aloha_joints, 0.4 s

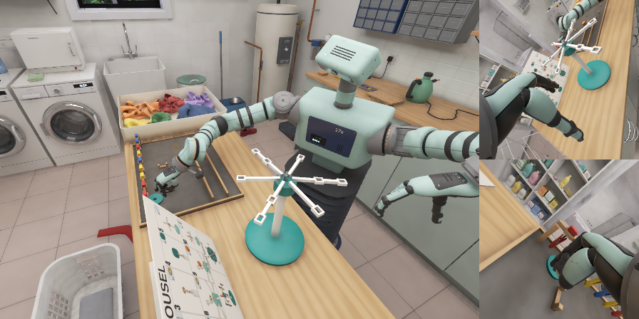R joints 61 55 -34 87 58 -94 85, 668 -337 50, 15 -10 -98, 90 -39 18, 0, tips 18 37 68, 15 39 104, 5 37 63. L joints -55 133 90 74 164 -97 -9, 503 294 308, 1 1 -100, -47 88 0, 81, tips 13 10 103, 18 -89 104, 3 -90 105. Torso joints 200. Base. Camera 935 231 647, -61 -51 -60, -66 75 2
[-0.955, 2.330, 1.577, 1.298, 2.867, -1.686, -0.159, 1.00, 0.013, 0.010, 0.103, 0.018, -0.089, 0.104, 0.003, -0.090, 0.105, 1.057, 0.952, -0.601, 1.512, 1.010, -1.639, 1.476, 0.00, 0.018, 0.037, 0.068, 0.015, 0.039, 0.104, 0.005, 0.037, 0.063, 0.200, 0.000, 0.000, 0.000]

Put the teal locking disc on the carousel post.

[-0.955, 2.330, 1.577, 1.297, 2.867, -1.686, -0.159, 1.00, 0.013, 0.010, 0.103, 0.018, -0.089, 0.104, 0.003, -0.090, 0.105, 1.089, 1.040, -0.698, 1.528, 0.994, -1.412, 0.844, 0.00, 0.018, 0.037, 0.068, 0.015, 0.040, 0.104, 0.005, 0.036, 0.063, 0.200, 0.000, 0.000, 0.000]
